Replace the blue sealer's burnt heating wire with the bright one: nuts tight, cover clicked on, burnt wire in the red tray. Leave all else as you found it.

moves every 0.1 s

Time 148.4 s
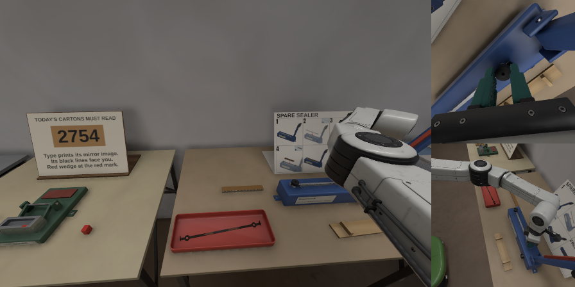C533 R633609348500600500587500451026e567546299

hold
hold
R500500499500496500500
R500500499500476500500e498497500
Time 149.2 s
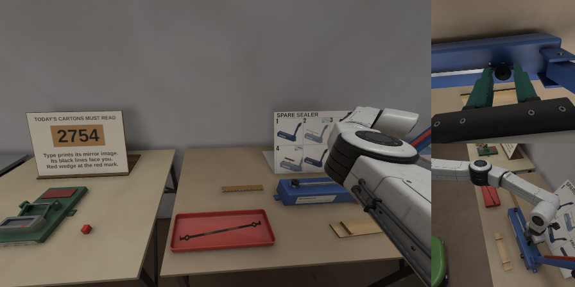C533 R633609348500600500597500525035e566546299

R500500500500442500500
R500499500500441500500
R500500500500441500500e500501500
R500499500500442501500
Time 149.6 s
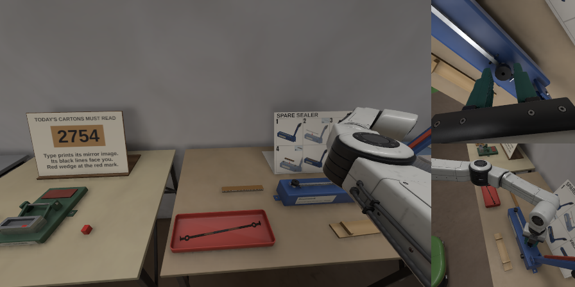C533 R633609348500600500544500590035e566546299

R500499500500442500500
R500500499500442500500e499498500
R499500500500441500500
R501499500500441500500
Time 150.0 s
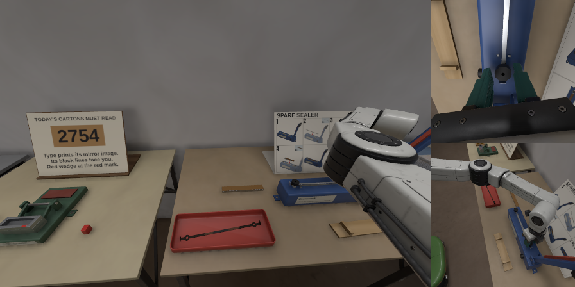C533 R633609348500600500461500592035e566546299

R500500499500442500500
R500499499500442500500e500500500
R500499500500441500500
R500499500500441500500e501499500
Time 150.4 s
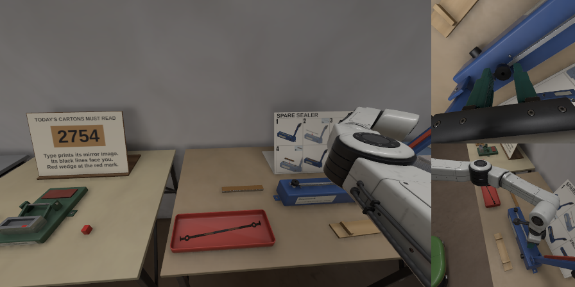C533 R633609348500600500405500530035e566547299

R500500500500442500500
R500499500500442499500
R500500500500442499500e500500501
R500500500500442500500
